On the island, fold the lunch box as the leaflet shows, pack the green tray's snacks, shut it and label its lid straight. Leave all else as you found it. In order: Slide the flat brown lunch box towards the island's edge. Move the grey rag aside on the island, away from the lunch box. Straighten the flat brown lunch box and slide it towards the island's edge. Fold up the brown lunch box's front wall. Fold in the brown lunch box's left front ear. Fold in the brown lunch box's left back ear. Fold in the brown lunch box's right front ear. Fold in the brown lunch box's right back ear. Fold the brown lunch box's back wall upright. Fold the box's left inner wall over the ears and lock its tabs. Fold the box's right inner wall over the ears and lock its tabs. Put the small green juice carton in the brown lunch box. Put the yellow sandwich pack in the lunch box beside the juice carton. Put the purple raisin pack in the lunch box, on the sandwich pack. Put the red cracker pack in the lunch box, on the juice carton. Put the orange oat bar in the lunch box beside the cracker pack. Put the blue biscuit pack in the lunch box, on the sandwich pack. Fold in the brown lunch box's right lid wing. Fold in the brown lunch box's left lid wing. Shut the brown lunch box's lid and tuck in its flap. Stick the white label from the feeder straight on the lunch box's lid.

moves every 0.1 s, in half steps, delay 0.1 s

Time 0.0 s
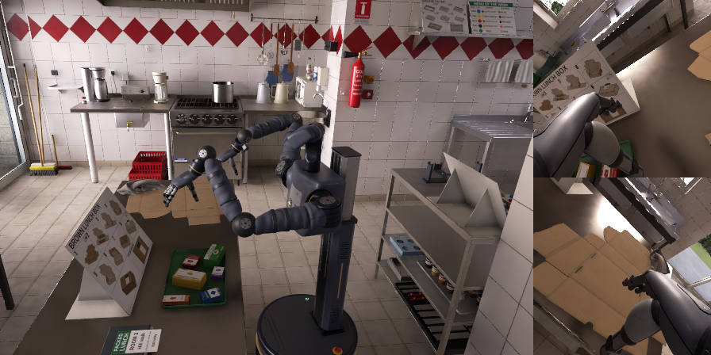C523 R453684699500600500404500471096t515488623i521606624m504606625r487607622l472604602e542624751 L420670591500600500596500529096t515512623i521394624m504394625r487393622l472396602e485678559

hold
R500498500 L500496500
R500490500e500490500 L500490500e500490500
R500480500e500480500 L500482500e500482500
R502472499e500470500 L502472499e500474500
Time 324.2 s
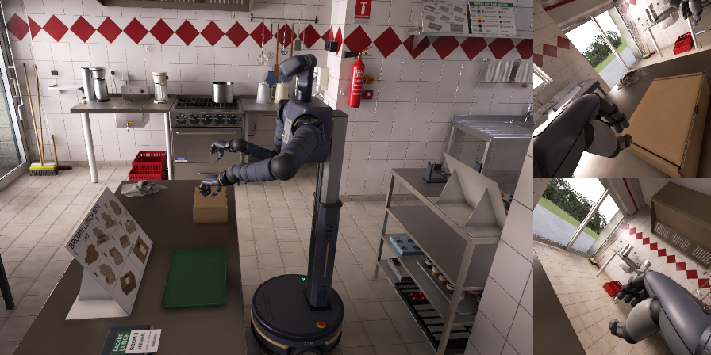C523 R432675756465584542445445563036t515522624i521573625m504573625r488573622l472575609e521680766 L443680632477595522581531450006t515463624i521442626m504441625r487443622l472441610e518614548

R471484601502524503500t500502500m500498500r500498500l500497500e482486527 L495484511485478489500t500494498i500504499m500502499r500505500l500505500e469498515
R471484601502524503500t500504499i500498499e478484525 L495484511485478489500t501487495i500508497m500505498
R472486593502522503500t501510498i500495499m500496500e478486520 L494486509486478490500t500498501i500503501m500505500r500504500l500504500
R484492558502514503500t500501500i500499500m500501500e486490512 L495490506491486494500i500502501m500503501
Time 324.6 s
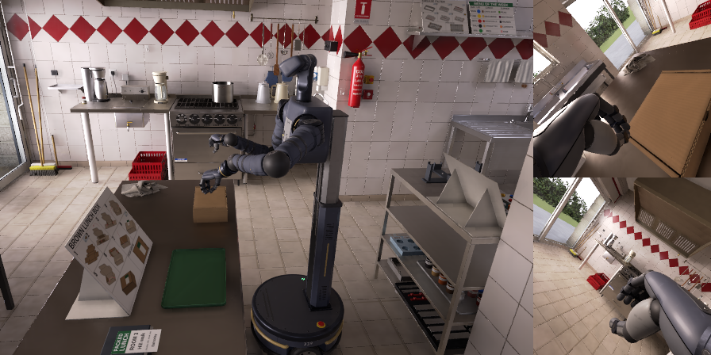C523 R426672777471582549458443571027t515528623i521569625m504571625r488571622l472573609e517677772 L443676634483598509590519461000t515456623i521445625m504446624r487448622l472446610e510612551

R495496521501506502500t500504500i500498500m500499500 Lt500501502i500504500m500503501
Rt499494501i500502501 Lt501492497i500506498m500502499
Lt502479491i499512495m500506497
Lt503476489i499514494m501506497
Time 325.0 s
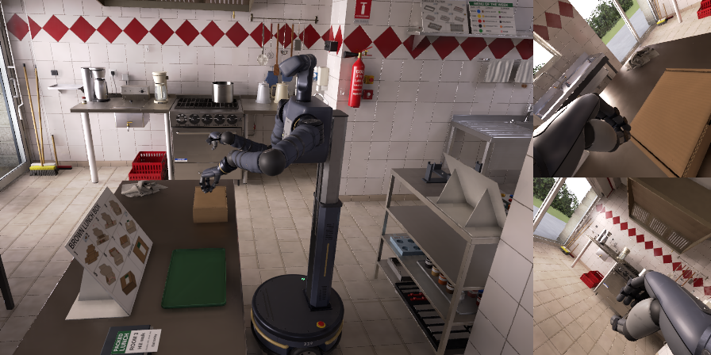C523 R425672780472582550460443571029t515526624i521569625m504570625r488571622l472573609e516677772 L442676634484598507591518463000t515455623i521448625m504449624r487449622l472447610e509612552

Lt502487495i499509497m500503499
R501502502 Lt501497499i499504499m500500501
Lt500501500i499503499
L502500499
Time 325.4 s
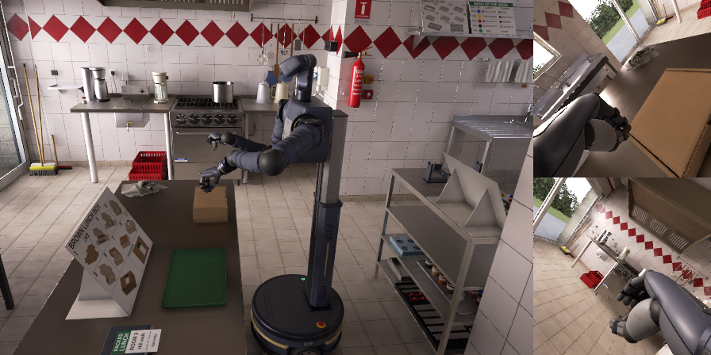C523 R425672780472582550460443571031t515524624i521570626m504570625r488571622l472573609e516677772 L442676634484598507591518463000t514456624i521447626m504449625r487449622l472447610e509612552

R502500499 Li500503499
hold
hold
B500500501
B500500506
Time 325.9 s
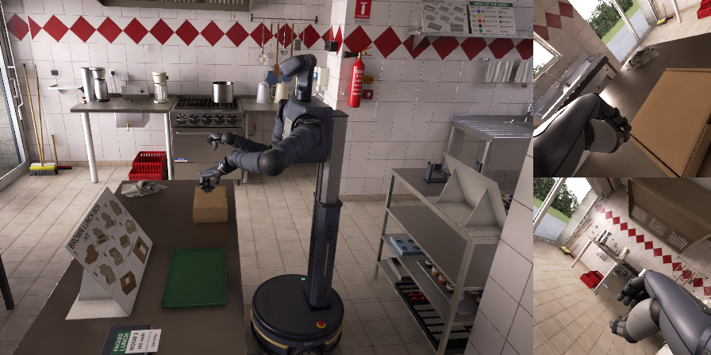C523 R426672780472582550460443571031t515524624i521570626m504570625r488571622l472573609e516677772 L442676634484598507591518463000t514457624i522448626m504449625r487449622l472447610e509612552

B500500513
B500500520
R500498497 B500500526
B500500533
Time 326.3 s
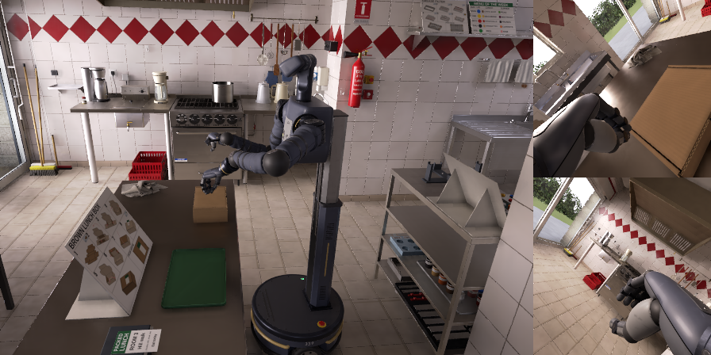C523 R421672774470582549457443570031t515524624i521570626m504570625r488571622l472573609e512677770 L444676629483598506593518467000t514457624i522448626m504449625r487449622l472447610e516612549

L502500499 B500500539
R499500498 Lt501497499 B500500545
B500500550
L500500497 B500500556
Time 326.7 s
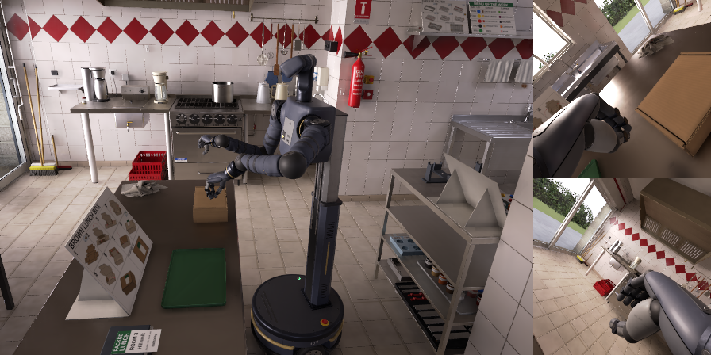C523 R411672757464582545449443564031t515524624i521570626m504570625r488571622l472573609e500677763 L452676615483598504596518478000t515457624i522448626m504449625r487449622l472447610e534612545

Li499503499 B500500560
B500500565
B500500569
R502500499 B500500573
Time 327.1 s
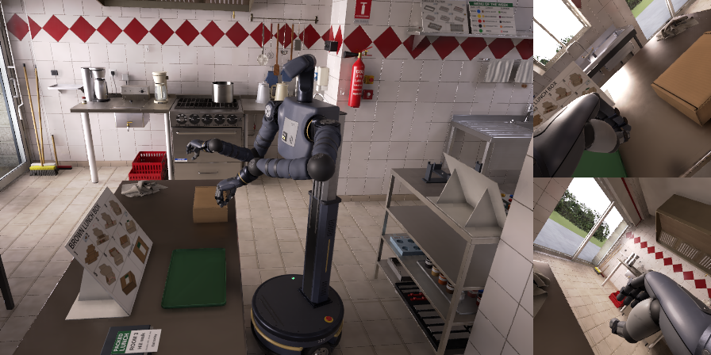C523 R401672732457582539439443555031t515524624i521570626m504570625r488571622l472573609e489677754 L464676599482598501598518494000t515457624i521447626m504449625r487449622l472447610e553612543

B500500576
B500500580
L503500500i500503499 B500500582
R500498500 B499500583
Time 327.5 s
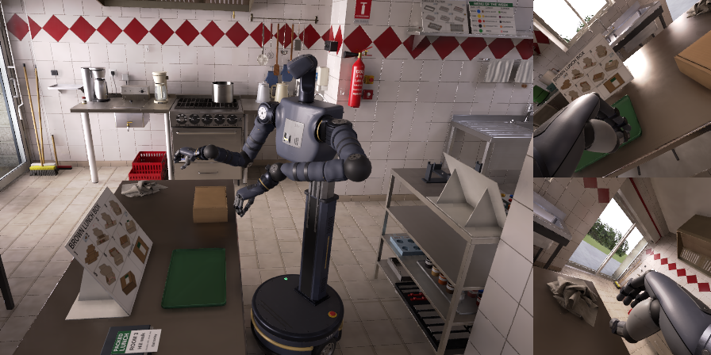C523 R393672690449582526427443537031t515524624i521570626m504570625r488571622l472573609e472677731 L488676578483598497597518519000t515457624i521447626m504449625r487449622l472447610e594612547

B499500584
B500500586
R502500499 B500500586
B500500586
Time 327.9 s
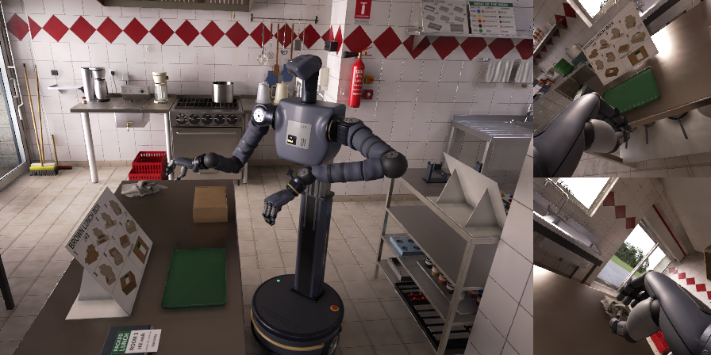C523 R397672648444582513420443518031t515524624i521570626m504570625r488571622l472573609e462677708 L517676564484598492589518543000t515457624i522447626m504449625r487449622l472447610e627612561

R500500500 B500500585
B500500584
B500500581
B500500579
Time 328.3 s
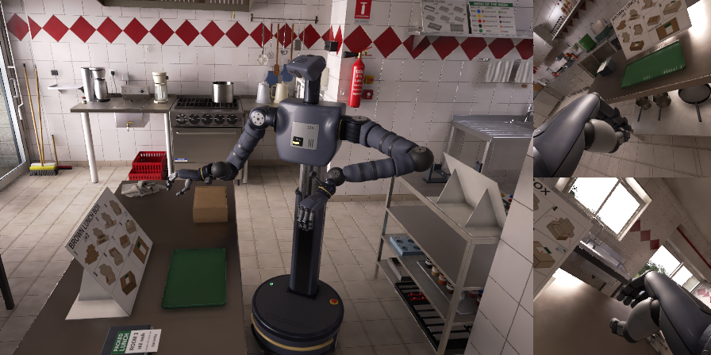C523 R410672609443582498418443497031t515524624i521570626m504570625r488571622l472573609e458677683 L548676557486598489575518564000t515457624i522447626m504449625r487449622l472447610e655612582

B500500576
B500500573
B500500568
R500500503 B500500564
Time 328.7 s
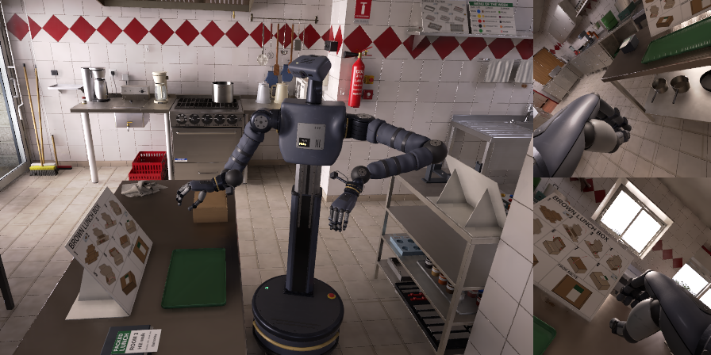C523 R430672577444582485421443479031t515524624i521570626m504570625r488571622l472573609e461677661 L576676558489598486559518579000t515457624i522447626m504449625r487449622l472447610e674612605

B500500560
B500500555
B500500549
L497498500 B500500543
